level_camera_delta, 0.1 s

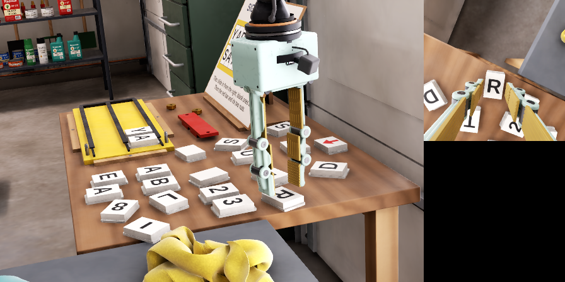R 84 406 1044, 0 100 0, -85 0 -53, 51. Camera 456, -3 30 95, 100 9 0

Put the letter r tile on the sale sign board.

R501510501500500500500
